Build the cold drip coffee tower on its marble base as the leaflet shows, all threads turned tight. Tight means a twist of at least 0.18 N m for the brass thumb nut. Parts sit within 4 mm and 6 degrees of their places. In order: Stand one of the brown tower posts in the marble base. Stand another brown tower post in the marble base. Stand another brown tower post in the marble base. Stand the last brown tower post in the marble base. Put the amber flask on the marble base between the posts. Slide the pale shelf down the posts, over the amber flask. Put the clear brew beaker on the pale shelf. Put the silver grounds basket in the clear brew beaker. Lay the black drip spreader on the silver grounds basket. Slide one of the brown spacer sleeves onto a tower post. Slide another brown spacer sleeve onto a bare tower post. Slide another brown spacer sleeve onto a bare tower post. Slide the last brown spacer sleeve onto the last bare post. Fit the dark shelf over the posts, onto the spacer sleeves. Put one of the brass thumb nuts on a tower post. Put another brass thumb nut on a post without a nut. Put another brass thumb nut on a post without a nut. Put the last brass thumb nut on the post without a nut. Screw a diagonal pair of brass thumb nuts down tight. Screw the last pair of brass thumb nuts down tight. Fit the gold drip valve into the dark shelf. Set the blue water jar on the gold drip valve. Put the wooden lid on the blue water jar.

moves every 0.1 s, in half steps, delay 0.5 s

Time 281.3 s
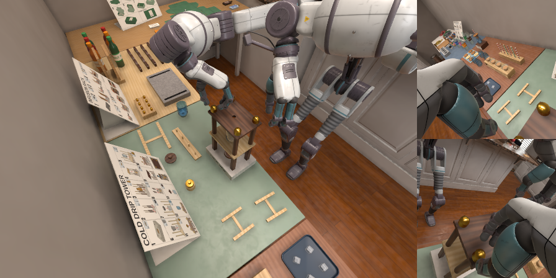C555 R503625385500600499598500478034t522531653i534585655m509585654e512607484 L547616360497600496480503598034t521469654i533415655m509414654e640537330

Le483496518
L502500499
hold
hold
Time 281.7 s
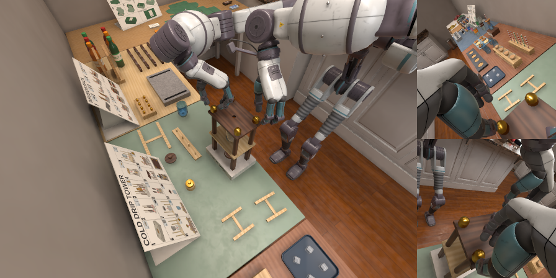C555 R503625385500600499598500478034t522531653i534585655m509585654e512607484 L542623368499600499461501592034t521469654i533415655m509414654e628536339

hold
hold
R496502501
R498502501
